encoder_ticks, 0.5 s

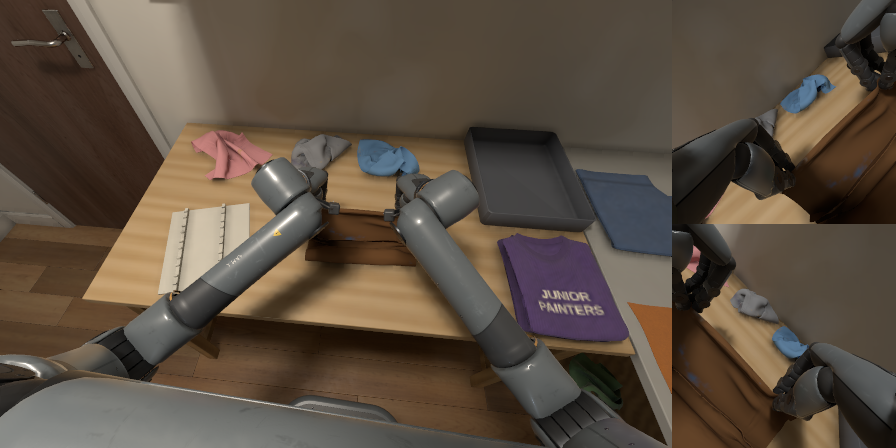R joints 13 19 -34 109 3 -71 30, 564 -81 95, 8 0 -100, 97 23 8, 0, tips 16 37 125, 24 51 125, 6 52 126, -13 48 121. L joints 12 25 -34 113 3 -73 38, 553 113 95, 6 -2 -100, -99 12 -7, 0, tips 17 -37 124, 24 -51 125, 6 -49 125, -13 -48 121. Torso joints 666. Base. Head 8 55. Camera 122 10 650, 57 8 -82, 14 -99 0
2197,2261,1661,3287,2077,1236,2390,0,16,37,125,24,51,125,6,52,126,-13,48,121,2179,2330,1658,3330,2088,1218,2486,0,17,-37,124,24,-51,125,6,-49,125,-13,-48,121,666,0,0,2048,2138,2674

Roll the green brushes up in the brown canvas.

2130,2277,1648,3384,2031,1228,2403,0,18,55,118,23,39,121,6,45,122,-13,48,121,2115,2345,1647,3422,2037,1209,2500,0,18,-53,118,23,-41,121,6,-43,123,-13,-47,121,666,0,0,2048,2139,2674
